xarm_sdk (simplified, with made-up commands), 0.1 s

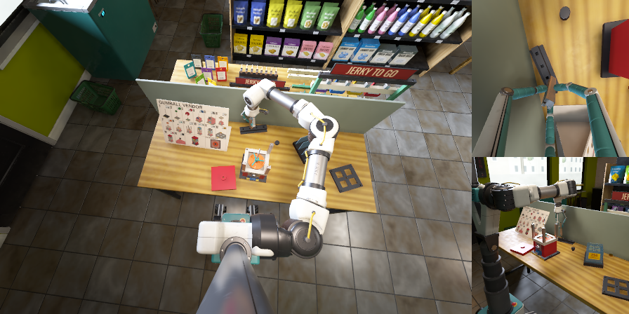R 677 -77 157, 14 -4 -99, -70 70 -13, 16, tips 0 -14 199, 14 7 199, -12 7 199. Base. Camera 60 -4 1125, 36 1 -93, 3 -100 0
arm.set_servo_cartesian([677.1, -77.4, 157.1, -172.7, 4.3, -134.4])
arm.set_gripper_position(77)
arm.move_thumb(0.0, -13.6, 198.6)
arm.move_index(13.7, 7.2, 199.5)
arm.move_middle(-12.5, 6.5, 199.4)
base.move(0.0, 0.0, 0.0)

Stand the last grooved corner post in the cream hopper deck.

arm.set_servo_cartesian([658.4, -75.3, 168.7, -172.8, 0.0, -112.4])
arm.set_gripper_position(6)
arm.move_thumb(0.0, -8.9, 197.7)
arm.move_index(3.0, 1.8, 195.2)
arm.move_middle(-2.0, 1.9, 195.7)
